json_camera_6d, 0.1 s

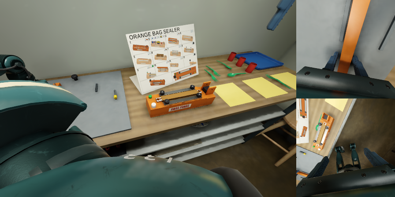R 270 -110 171, 0 70 72, 82 41 -39, 110. L -477 29 531, 0 70 71, -97 19 -18, 46. Base. Head 34 46. Camera 430, 0 -70 -72
{"right": {"position": [0.270, -0.110, 0.171], "rotation": [0.566, -0.591, 0.575, 0.825, 0.406, -0.394], "gripper": 0.110}, "left": {"position": [-0.477, 0.029, 0.531], "rotation": [0.260, 0.688, -0.677, -0.966, 0.187, -0.181], "gripper": 0.046}, "base": [0.000, 0.000, 0.000], "head": [0.601, 0.800]}

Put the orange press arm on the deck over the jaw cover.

{"right": {"position": [0.270, -0.110, 0.171], "rotation": [0.566, -0.591, 0.575, 0.825, 0.406, -0.394], "gripper": 0.110}, "left": {"position": [-0.477, 0.029, 0.531], "rotation": [0.262, 0.688, -0.677, -0.965, 0.188, -0.182], "gripper": 0.006}, "base": [0.000, 0.000, 0.000], "head": [0.600, 0.799]}
